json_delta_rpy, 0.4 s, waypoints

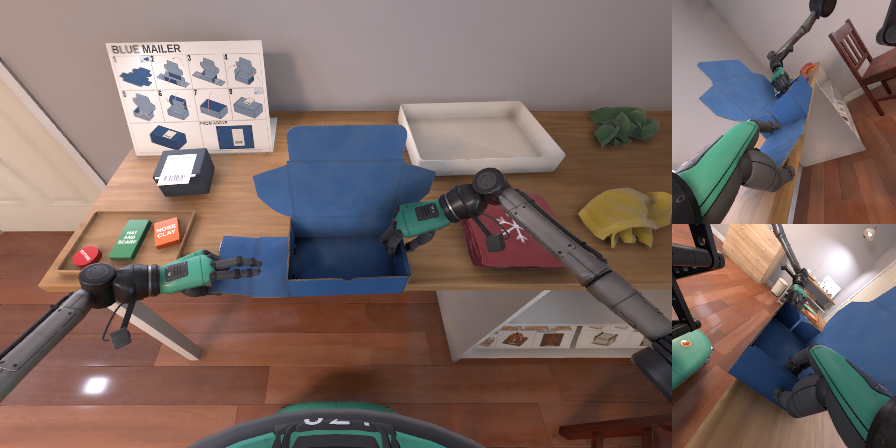R 447 -138 48, 2 17 -99, -6 98 17, 4, tips 16 39 123, 22 58 123, 6 59 122, -11 45 58, -22 42 51. L 379 227 7, 19 -46 -87, -30 81 -50, 73, tips 15 -36 125, 23 -122 116, 4 -126 121, -10 -40 66, -21 -39 59. Base. Head 0 49. Camera 98 2 586, 62 0 -79, 0 -100 0

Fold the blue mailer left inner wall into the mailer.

{"right": {"position": {"x": -4.1, "y": -0.1, "z": -18.2}, "rotation": {"roll": -0.1, "pitch": 2.5, "yaw": -0.3}, "grip": 0.00, "thumb": {"thumb_x": 3.6, "thumb_y": 27.8, "thumb_z": -13.0}, "index": {"index_x": -0.7, "index_y": -7.3, "index_z": -3.2}, "middle": {"middle_x": -0.1, "middle_y": -6.2, "middle_z": -3.2}, "ring": {"ring_x": 0.0, "ring_y": -0.9, "ring_z": -0.5}, "little": {"little_x": 0.2, "little_y": 0.0, "little_z": 0.0}}, "left": {"position": {"x": 5.0, "y": -19.7, "z": 53.5}, "rotation": {"roll": 6.4, "pitch": 2.9, "yaw": -7.5}, "grip": 0.55, "thumb": {"thumb_x": 2.0, "thumb_y": -14.5, "thumb_z": -3.6}, "index": {"index_x": 0.2, "index_y": -1.8, "index_z": -1.2}, "middle": {"middle_x": 0.0, "middle_y": 0.5, "middle_z": -0.2}, "ring": {"ring_x": -0.1, "ring_y": -0.4, "ring_z": 0.2}, "little": {"little_x": 0.7, "little_y": -0.1, "little_z": 0.4}}, "base": {"forward": -0.1, "left": 0.1, "turn_left": 0.0}, "head": {"pan": -0.1, "tilt": -0.1}}
